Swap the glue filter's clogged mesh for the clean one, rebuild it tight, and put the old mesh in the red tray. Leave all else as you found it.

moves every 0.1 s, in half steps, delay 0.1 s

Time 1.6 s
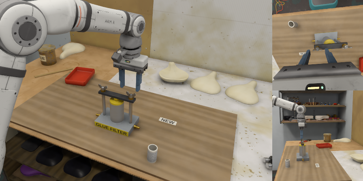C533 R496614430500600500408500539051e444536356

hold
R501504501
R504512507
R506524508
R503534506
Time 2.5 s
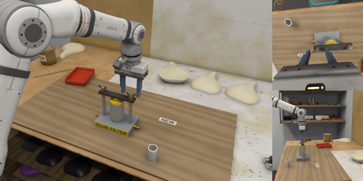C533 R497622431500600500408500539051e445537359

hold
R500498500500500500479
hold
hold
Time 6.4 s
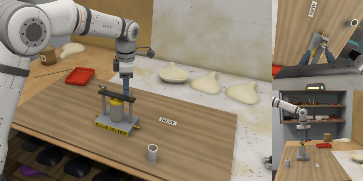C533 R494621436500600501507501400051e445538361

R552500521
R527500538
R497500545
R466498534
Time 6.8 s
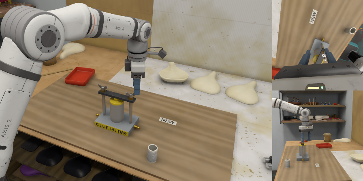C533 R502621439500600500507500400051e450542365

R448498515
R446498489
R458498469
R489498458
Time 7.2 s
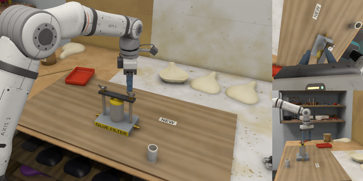C533 R494621442500600500507500400051e446541365

R517498458
R542500472
R555500493
R551500520
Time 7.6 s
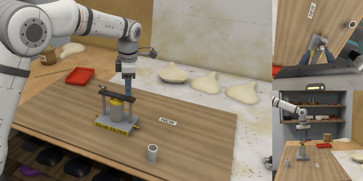C533 R497621435500600500507500400051e447539361

R531500540
R496498544
R469500537
R449500517
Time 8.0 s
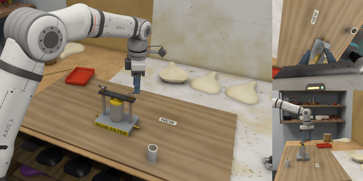C533 R502621441500600500507500400051e450543366

R443500494
R459498470
R483496455
R520498458
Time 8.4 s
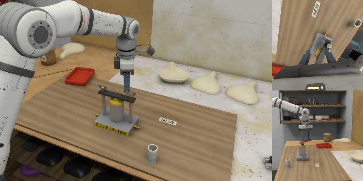C533 R492621440500600500507500400051e444538362

R541498470
R557500494
R554500517
R531500537
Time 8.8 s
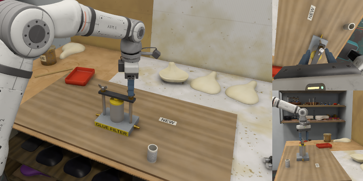C533 R498620435500600501507501400051e447539361

R501500544
R470500535
R450500518
R445498493
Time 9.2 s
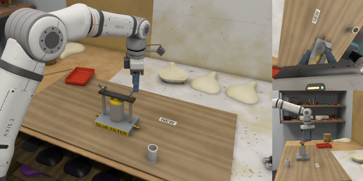C533 R499621443500600500507500400051e448543367

R455498472
R486498458
R513498453
R518500456
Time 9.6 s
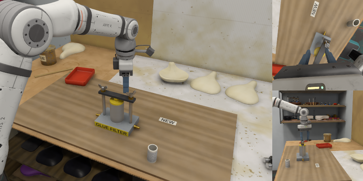C533 R493620437500600500507500400051e444538361

R511502466
R513506482
R520508492
R517508497
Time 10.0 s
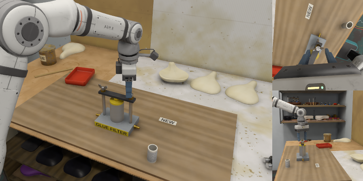C533 R496621432500600500507500400051e445537358

hold
R500498500
hold
hold
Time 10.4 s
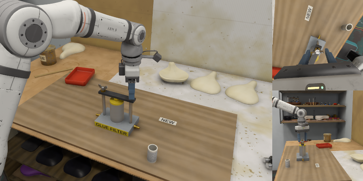C533 R498622432500600500507500400051e445537359

hold
R500500500500500500479
hold
hold
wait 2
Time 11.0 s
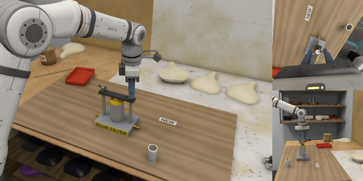C533 R498622432500600500507500400039e445537359

hold
R500496500
R500492500
R500490500
R500488500
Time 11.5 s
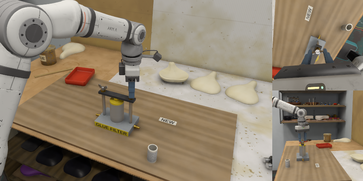C533 R498621432500600500507500400039e445537359

R500488500
R500486500
R500490500
hold
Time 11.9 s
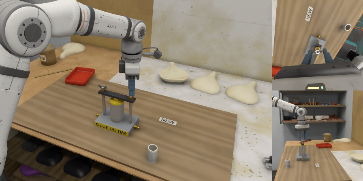C533 R498618432500600500507500400039e445537358

hold
hold
R496490484500528500500
R492482469500556500500
R486484443500582500500
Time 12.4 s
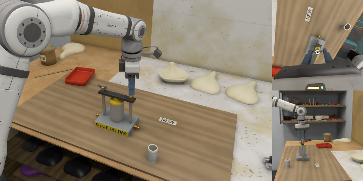C533 R497618431500600500501500400039e445536357

R480494426500594500500
R478502415500602500500
R479506417500602500500
R482522431499594501500
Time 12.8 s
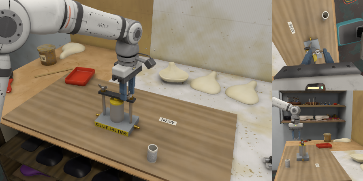C533 R493616415501600501434501425039e437529344

R486540446499578501500
R489568463499546501500
R494590475500518500500
R499608487
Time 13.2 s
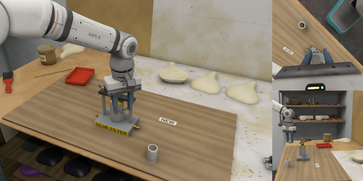C533 R491627404500600500408500462039e436529342

R500612497
R499612501
R499604501
R500582500
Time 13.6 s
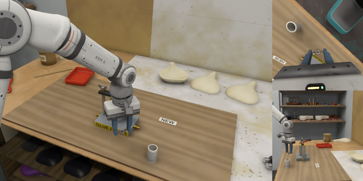C533 R491647404500600500407500463039e442532348

R500558500
R500536500
R500522500
hold
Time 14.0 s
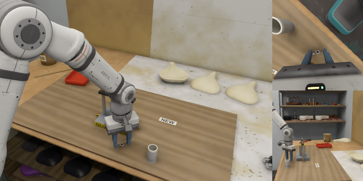C533 R491661404500600500407500462039e447536354

R500502500
hold
hold
R500500500
R500498500500500500513
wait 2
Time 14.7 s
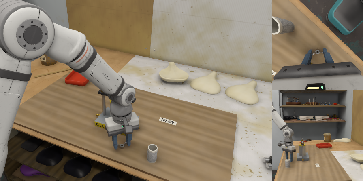C533 R491661404500600500407500462046e448536354

hold
R500496500
R500482500500506500500
R500462500500510500500
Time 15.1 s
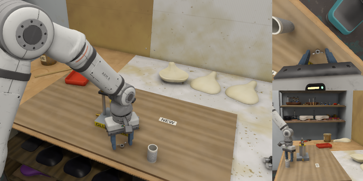C533 R491660404500600500407500464052e447536354

R500434500500518500500
R500410500500524500500
R499396499500528500500
R499390499500530500500
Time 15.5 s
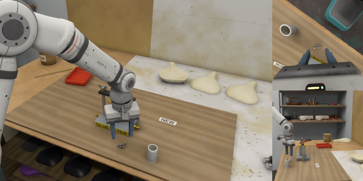C533 R491643404500600500402500479052e441531346

R496388501500532500500
R487390504500534500500
R465404516500538500500
R441420525501540501500
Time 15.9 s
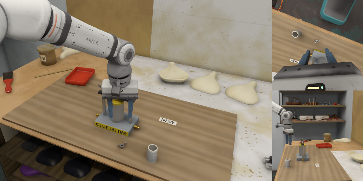C533 R487621405501600500400501503052e432527338

R417448535501538501500
R407474539500536500500
R402494541499532501500
R411498538500528503500
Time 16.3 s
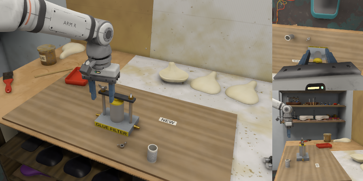C533 R469614412501600500404501529052e425525336

R431500530501520501500
R455500520501514501500
R477502511
hold
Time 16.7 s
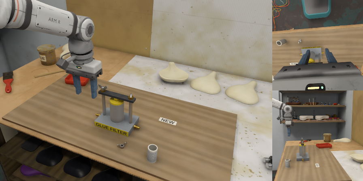C533 R459614416500600500408500539052e423525336

R500500500500500500500
hold
R500500500
hold
B507500500
B518500500
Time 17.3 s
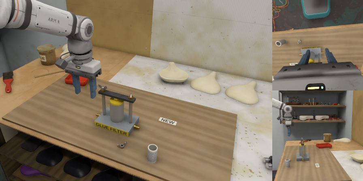C533 R459614417500600500408500539052e423525337

B529500500
B537500500
B543500500
B544500500
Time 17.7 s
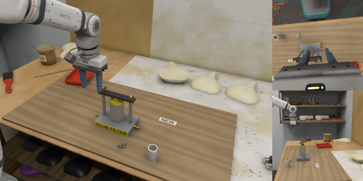C533 R463614428500600500408500539052e427525346

B540500500
B532500500
B521500500
hold
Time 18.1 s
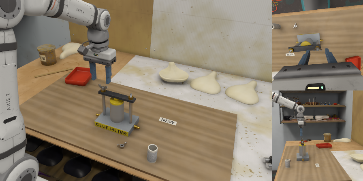C533 R469614443500600500408500539052e434525362

hold
hold
hold
hold
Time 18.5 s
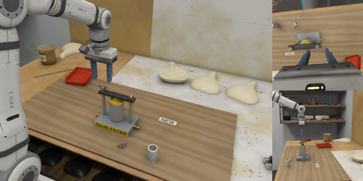C533 R470614444500600500408500539052e434525363

hold
R500510500
R501522499
R500532497
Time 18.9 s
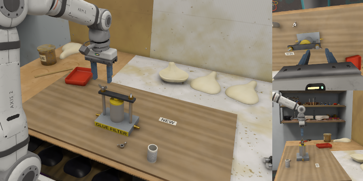C533 R470616443500600500408500539052e434525363

R500532497
R500530497
R501524499
R500514500
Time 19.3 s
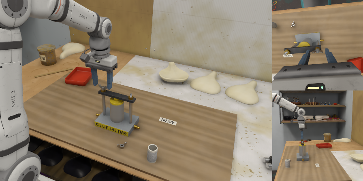C533 R470622443500600500408500539052e435526365

hold
hold
R500500500500500500478
hold
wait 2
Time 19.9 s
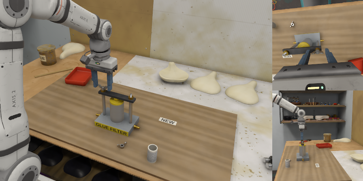C533 R470623443500600500408500539052e435526365

hold
hold
hold
hold
R499498499500454500500
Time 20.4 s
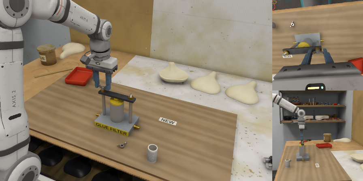C533 R470623443500600500408500539039e435526365

R499498499500408500500
R499498499500386500500
R499498499500384500500
R499498499499384499500
